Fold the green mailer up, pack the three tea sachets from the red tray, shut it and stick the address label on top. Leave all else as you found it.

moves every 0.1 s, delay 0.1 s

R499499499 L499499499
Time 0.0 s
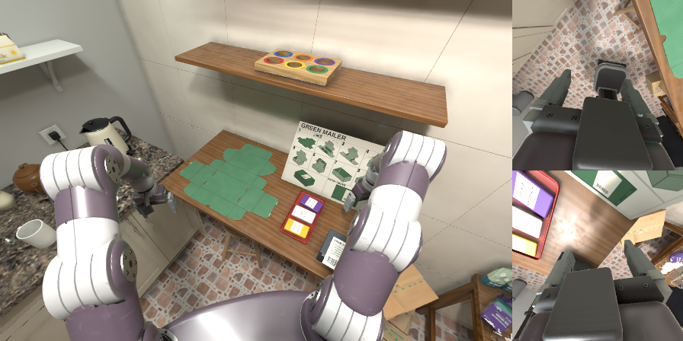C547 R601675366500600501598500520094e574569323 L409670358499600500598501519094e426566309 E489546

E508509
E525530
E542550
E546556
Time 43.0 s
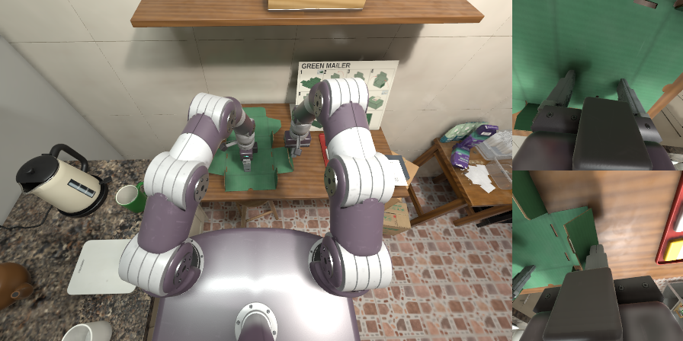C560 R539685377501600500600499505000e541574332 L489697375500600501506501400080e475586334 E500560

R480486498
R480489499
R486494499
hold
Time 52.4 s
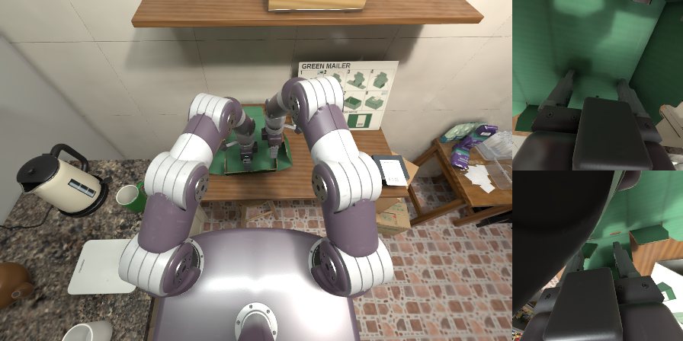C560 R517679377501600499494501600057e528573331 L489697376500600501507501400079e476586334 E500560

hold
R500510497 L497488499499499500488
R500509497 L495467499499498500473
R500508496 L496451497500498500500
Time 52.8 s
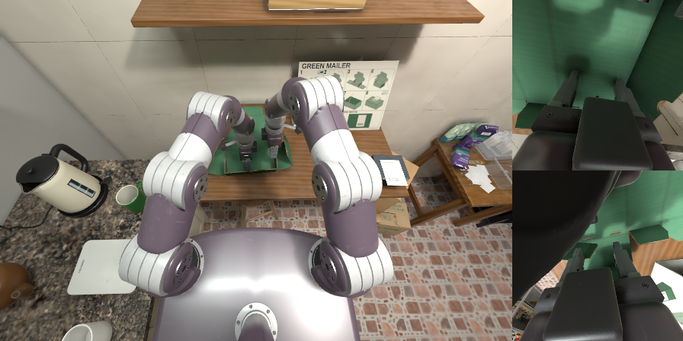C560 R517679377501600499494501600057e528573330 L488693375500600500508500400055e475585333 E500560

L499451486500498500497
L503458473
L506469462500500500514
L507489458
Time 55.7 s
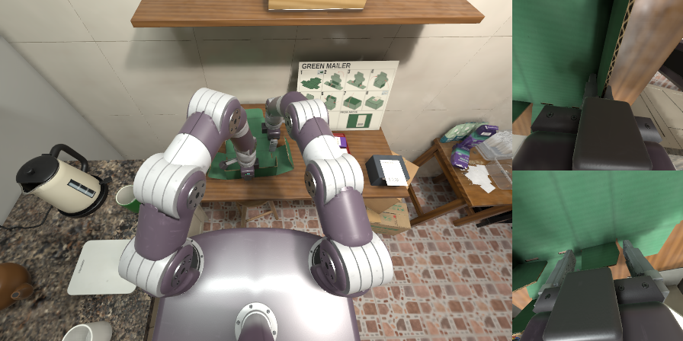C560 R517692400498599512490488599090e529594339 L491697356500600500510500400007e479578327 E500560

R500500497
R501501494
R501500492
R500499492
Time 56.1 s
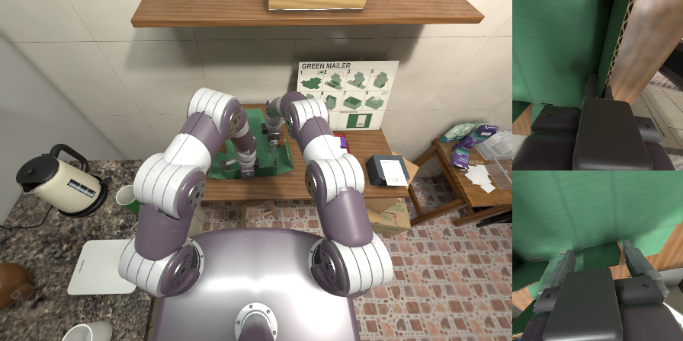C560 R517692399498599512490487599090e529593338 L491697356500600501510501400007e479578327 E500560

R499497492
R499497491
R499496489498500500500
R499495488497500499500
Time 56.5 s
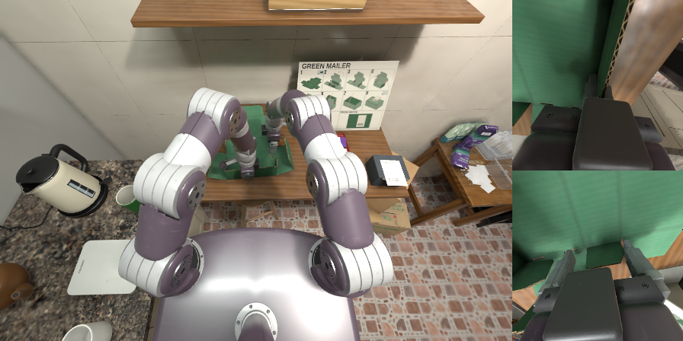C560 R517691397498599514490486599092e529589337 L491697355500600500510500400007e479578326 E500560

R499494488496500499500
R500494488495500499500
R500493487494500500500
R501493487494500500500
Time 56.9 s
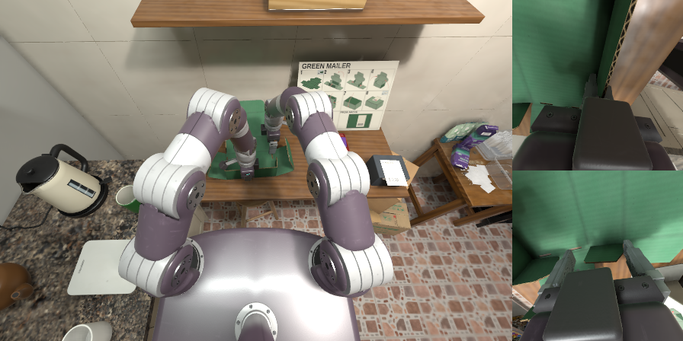C560 R516688394499599511490489599092e529586336 L491697355500600500509500400007e479577326 E500560

R501493486493500499500
R502494485493500499500
R502494484493500499500
R502494484494500500500
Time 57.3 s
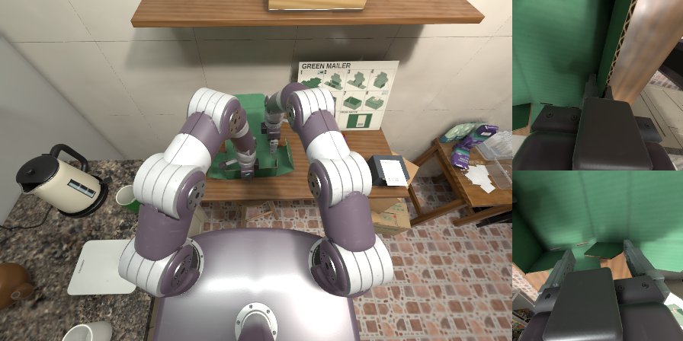C560 R516683391499600506490494599092e529583335 L491697355500600500509500400007e479578326 E500560

R502497488495500500500
hold
hold
hold
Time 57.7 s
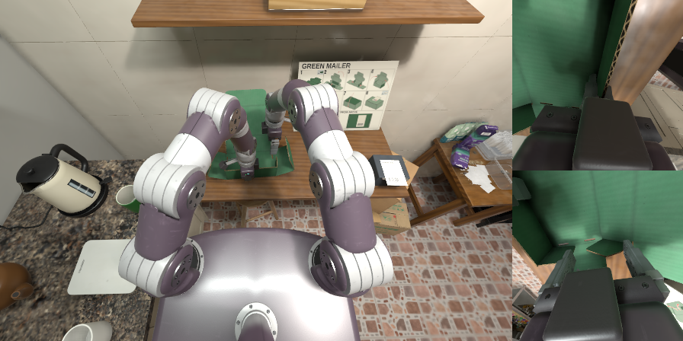C560 R517681388499600502490498599091e529580334 L491697356500600500509500400007e479578327 E500560

R503500485
R505497475498500500496
R505498472
R503502475496500499488
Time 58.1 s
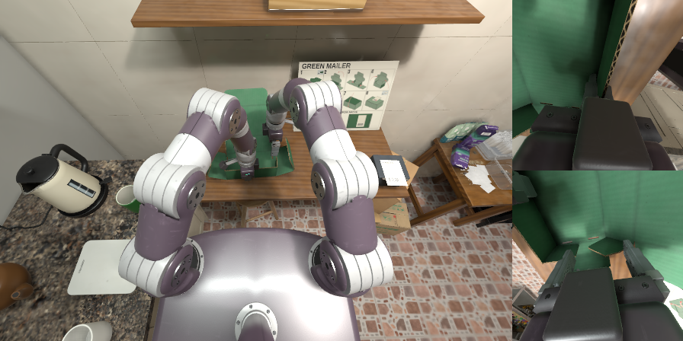C560 R518680384499600503490497599089e530576332 L491697355500600500509500400007e479578327 E500560

R502506481
R501508485497500500486
R501508489
R500507492498500500492
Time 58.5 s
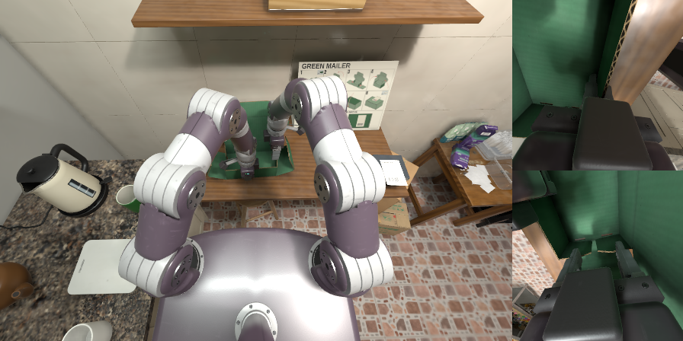C560 R518680377500600502490498599064e530572330 L491697356500600500509500400007e479578327 E500560

R500507493
R500507496498501500497
hold
hold
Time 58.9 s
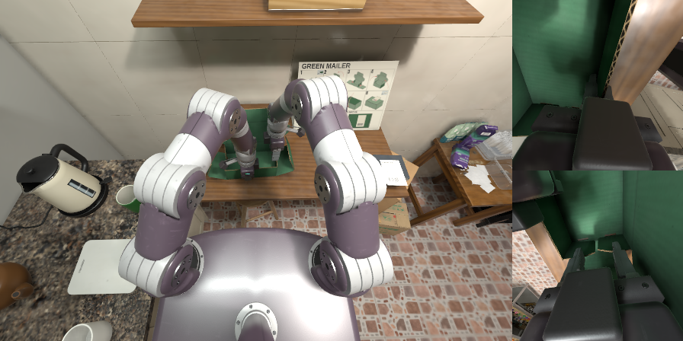C560 R518680375500600501490499599054e530572329 L491697356500600500509500400007e479578327 E500560

R500507496499500500500
hold
hold
L500504500500499500510
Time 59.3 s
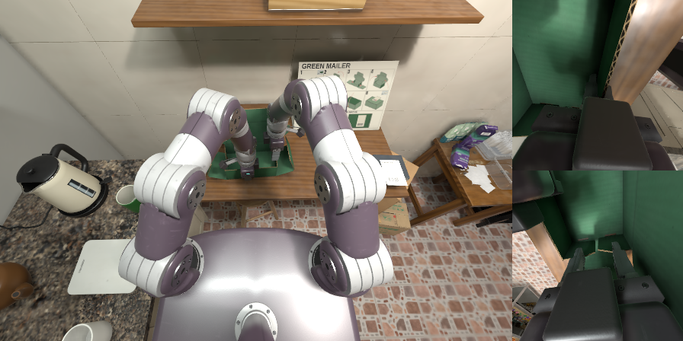C560 R518680375500600501490499599053e529572329 L491697356500600500509500400007e479578327 E500560

L500499500
L500483501
L500462501
L500451500
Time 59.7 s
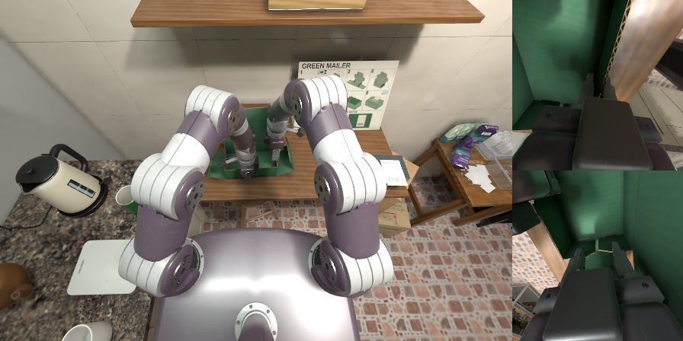C560 R518680374500600501490500599052e529572328 L490692355500600500510500400017e478576325 E500560

L498450500500500500495
L486455505
R501507497499500500506 L472461511499500500493
L460468516
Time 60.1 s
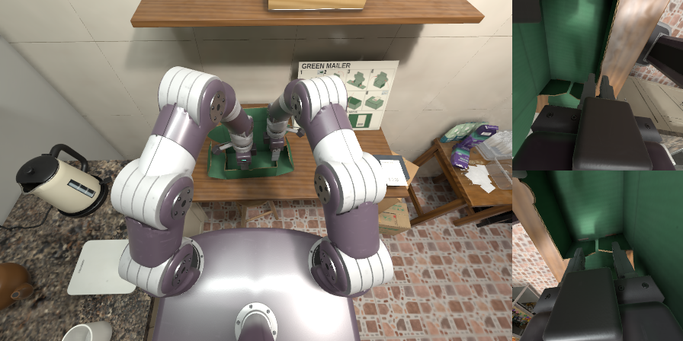C560 R518680375500600501490499599055e529572329 L486673357500600500510500400003e473561318 E500560

L453474519499500500495
L448479519500500501500
L445484516
L443489514
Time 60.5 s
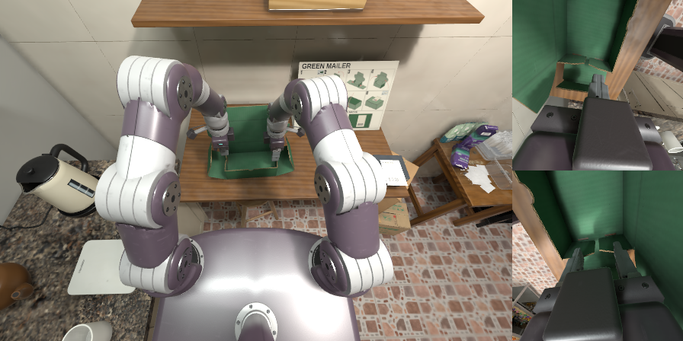C560 R518680375500600501490499599058e530572329 L467663364501600500510500400000e462555317 E500560

L445493512
L465497506
L487499502
R501508496499500501500
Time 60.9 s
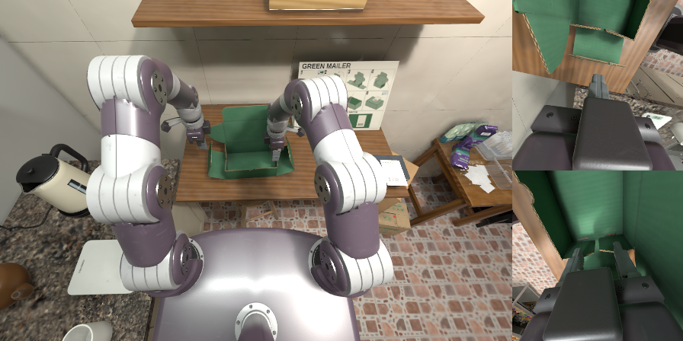C560 R519680375501600501490499599058e530572329 L449660368500600499510499400000e451555318 E500560

hold
L501499499500500500500
L500499499
hold
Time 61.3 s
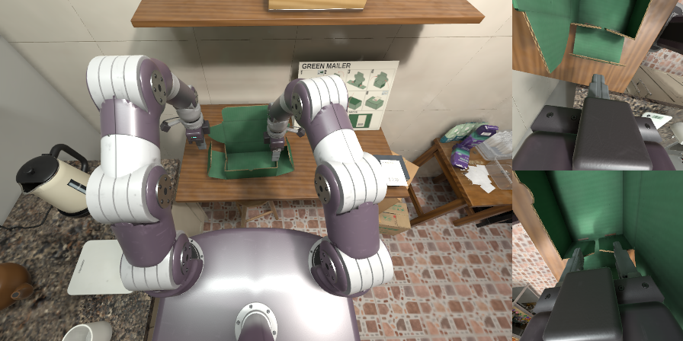C560 R518680375500600501490499599058e530571329 L448660368500600500510500400000e451555318 E500560

hold
L499501500501498500500
L496504501504493501500
L492508502507486502500
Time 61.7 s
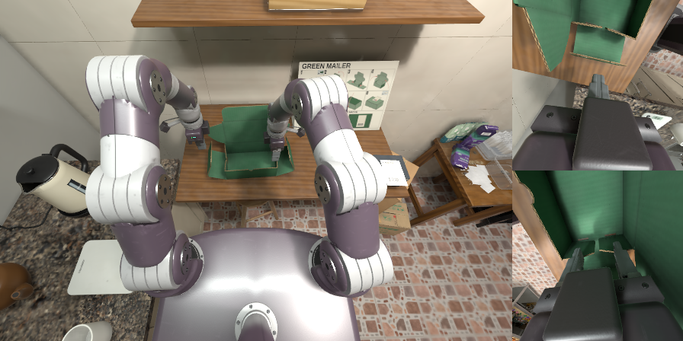C560 R518680375500600501490499599058e530571329 L448661368500600501512501401000e450555318 E500560

L488511503510478502500
L486512504514472500500
L485512503518468497500
L487510502520464494500
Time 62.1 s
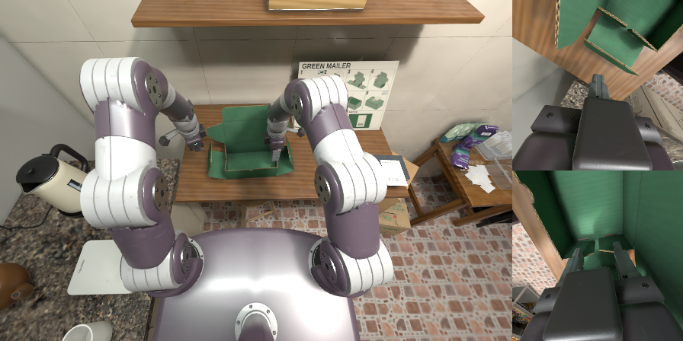C560 R518680375500600501490499599058e530571329 L443666370496598517545517412000e449555317 E500560

Re500505502 L490506500522462490500e493497495
L495502497523462485500
L499498495522464480500
L504494493521467476500
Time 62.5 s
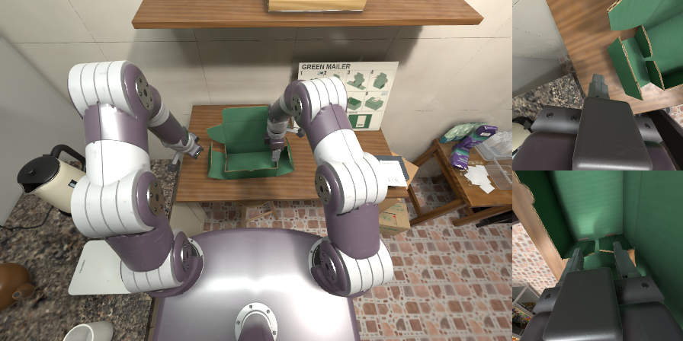C560 R518681375500600501490499599058e530572329 L439669370496589545586526457000e446555314 E500560

L508489492519470474500
L509487490516475474500
L510487491513480476500
L508489493510485481500
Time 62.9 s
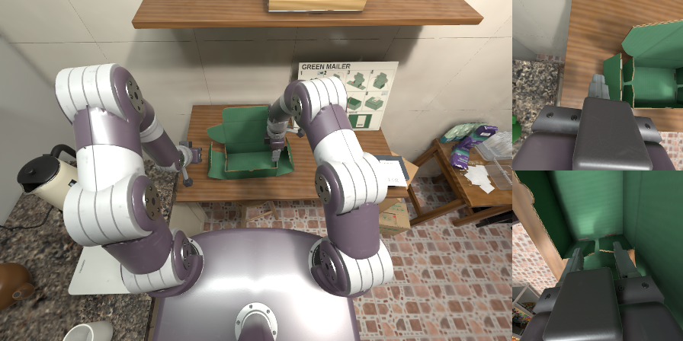C560 R518681375500600501490499599058e530572329 L442665366504575567600496499000e443555312 E500560

L506492495506491487500
L503496497503496493500
hold
L501500500
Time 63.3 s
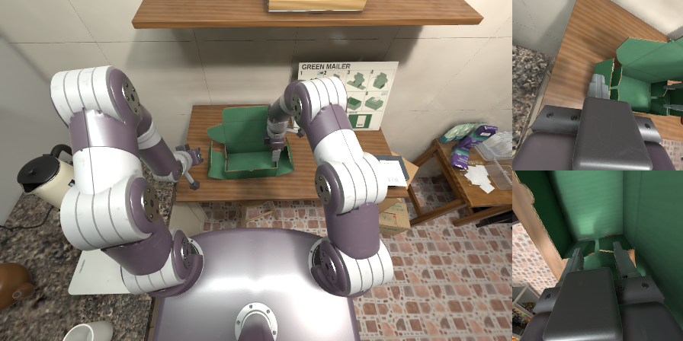C560 R518681375500600501490499599058e530572329 L444662364508568573597479510000e442555311 E500560

hold
hold
L498510508499501491510
R501507496 L496522517497502481527
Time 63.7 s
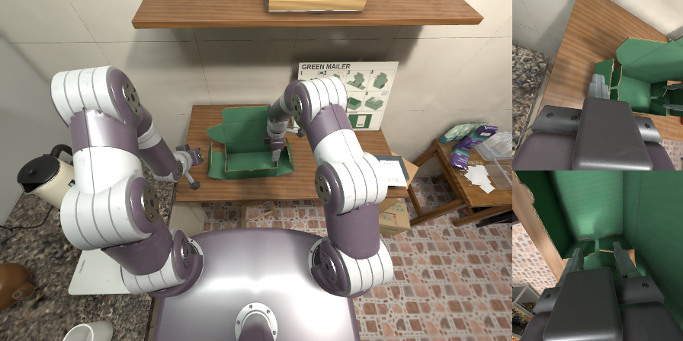C560 R518681375500600501490499599058e530572329 L444663365509568573597478509000e442555311 E500560

L494527521496503477500
L494526519496503477521
L498525516497503479500
L503523514497503483511
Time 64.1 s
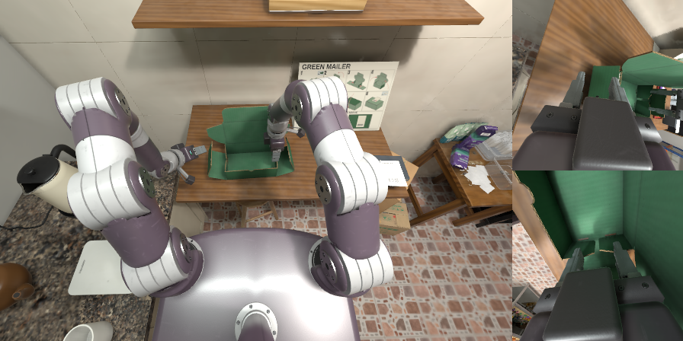C560 R519681374500600501490499599058e530572328 L442674373533565568585449508047e429567319 E500560

L512520509498502490500
L519516504
L521515501
L518513500
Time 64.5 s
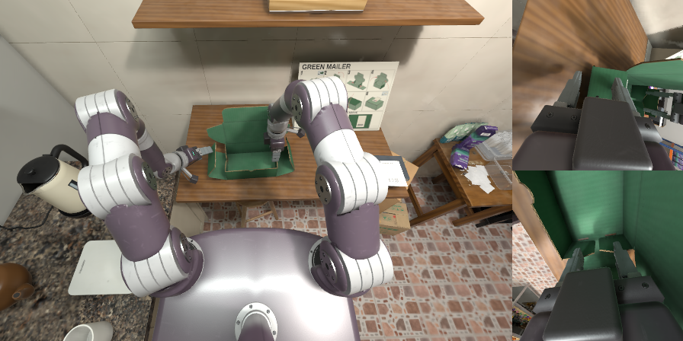C560 R519681374500600501490499599058e530572328 L447682376543562566579439507058e426578326 E500560

L516501500
L516488500500500500497
L517482501500500503500
L519482502500500506500
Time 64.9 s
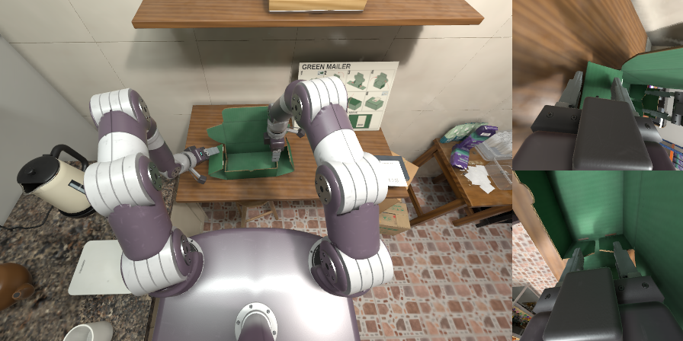C560 R519681374500600501490499599058e530572328 L453682377542562566579439507055e431579328 E500560

L520486502499500509500
L520492502499500511494
L519498501499500513500
L518503501498500514492
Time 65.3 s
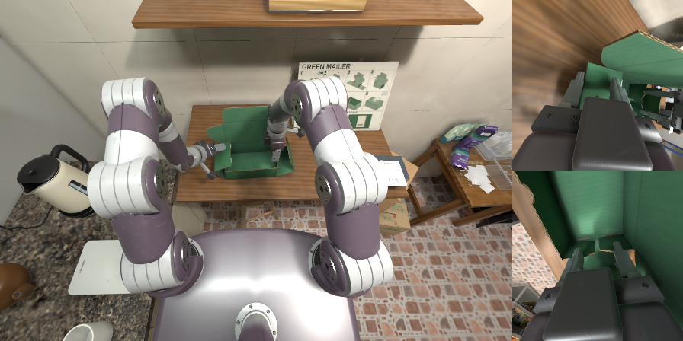C560 R519681375500600501490499599058e530572329 L461677378533568565587451508049e443570326 E500560

L516510500498500514500
L512513501499500513495
L507514500499501513500
L503513499498501513497
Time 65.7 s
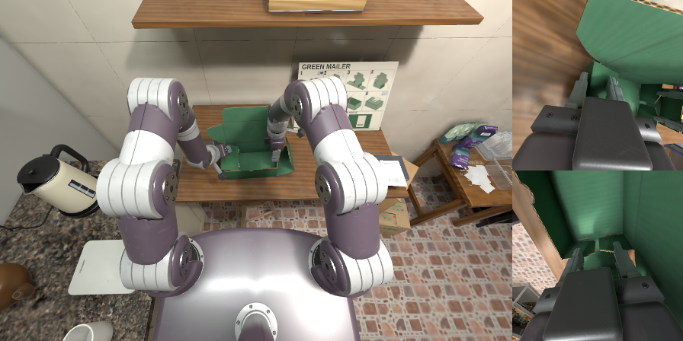C560 R518681374500600501490499599058e530572329 L467681379518575564595469509037e455570326 E500560

L500514498498500515500
L498519498497499518490
L496522497496499517494
L495519500498500514495
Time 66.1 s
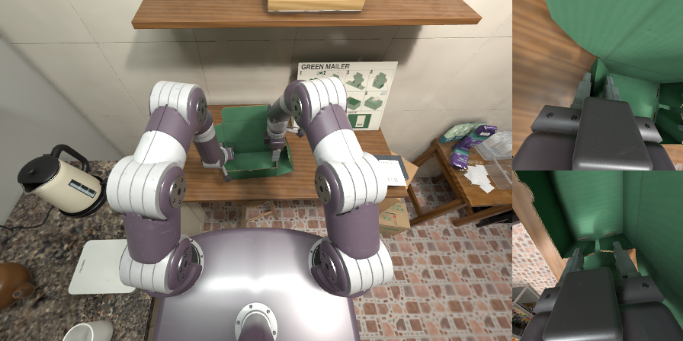C560 R518681375500600501490499599058e529572330 L467686379501578562599491510026e462572327 E500560

L494513499499500511493
L493512499499500509497
L493511499499500506500
L495510499499500504493
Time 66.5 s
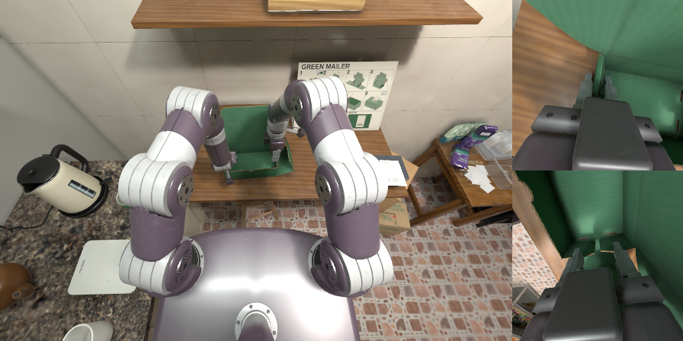C560 R518681375500600501490499599058e529572329 L466690379491578561599504509021e468577328 E500560

L496507499
L497506499499499501495
hold
L498505499500499502492
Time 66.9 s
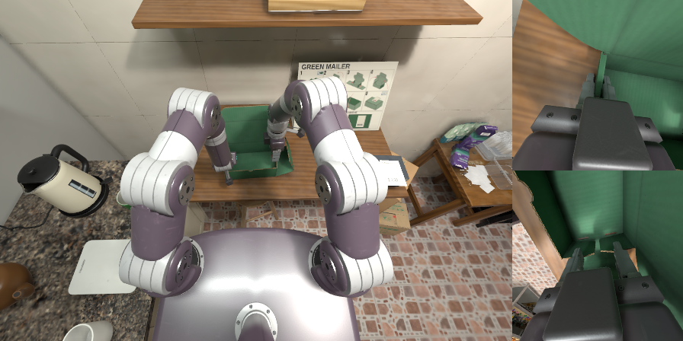C560 R518681375500600501490499599058e529572329 L466691379490579561599505509016e468579329 E500560

L498505499500500502492
L498505499500500502493
L498505499500499502493
L498505499500499502493
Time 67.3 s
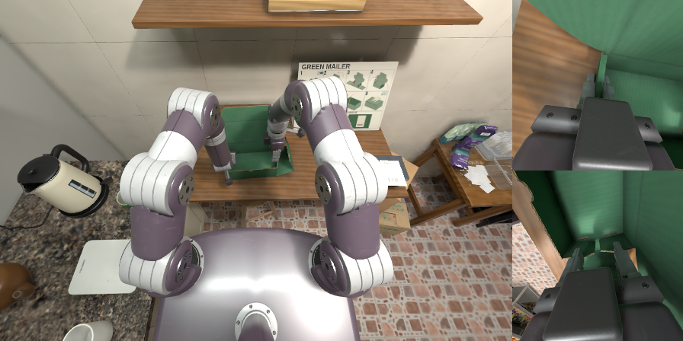C560 R518681375500600501490499599058e530572329 L466691379491579561600505508014e468579329 E500560

hold
hold
L498508499500499503504
L498511499
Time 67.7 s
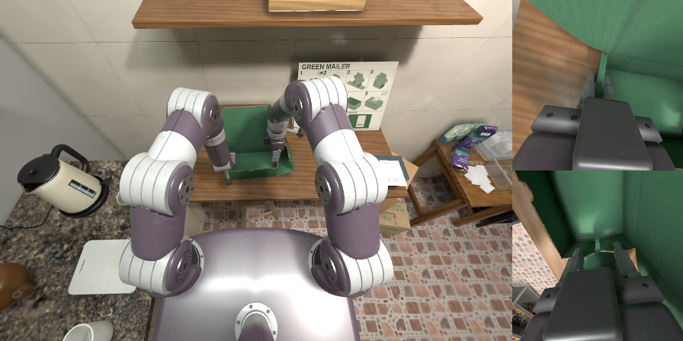C560 R519681375500600501490499599058e530572329 L466692379491579561600505508013e468579329 E500560

L499514499
L499517499
L499516499501498502504
R500507498
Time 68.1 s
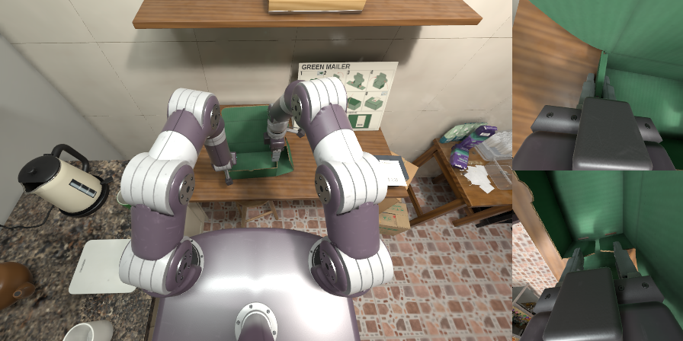C560 R519681375500600501490499599058e530573330 L466692379491580560600505508014e468579330 E500560

hold
hold
L499514499501499505506
L498515499501500508510
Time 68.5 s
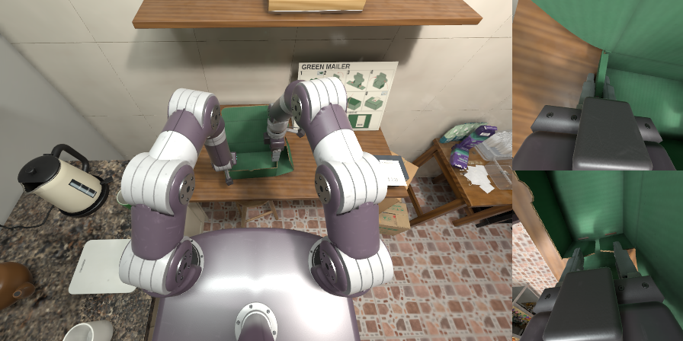C560 R519681375500600501490499599058e530573330 L466693379490580559599505509015e468579330 E500560

L498514499501500508500
L499512500502499508500
hold
hold
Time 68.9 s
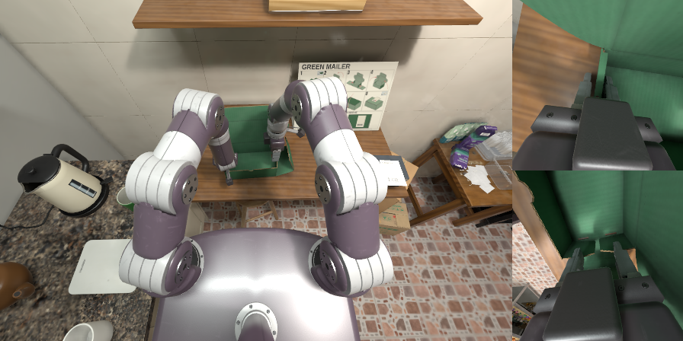C560 R519681375500600501490499599058e530573330 L465694379485581557599513507024e471580330 E500560

hold
R501486498499500501489 L502507502506498497489
R504465499499500501460 L502505502506498492500
R514452503500500501460 L501504501506498494500
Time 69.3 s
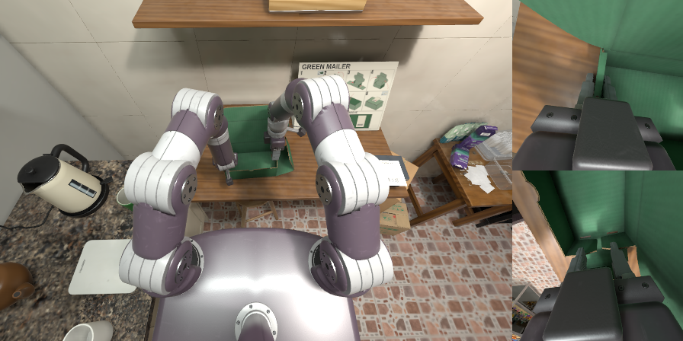C560 R519677374500600500490500599032e530571328 L466693378488581557599509508017e470579330 E500560

R528455502499500500482
R543471504
R551487504 L499505501504500501497
R536497503
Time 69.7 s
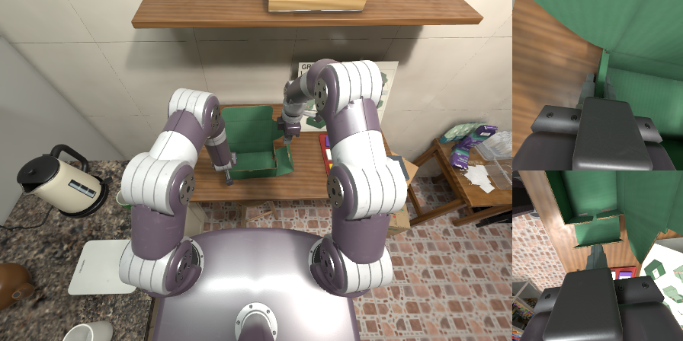C560 R532662375499600500490500599000e537560323 L466693378491581558599505509015e468579329 E500560

R514499501
hold
hold
hold
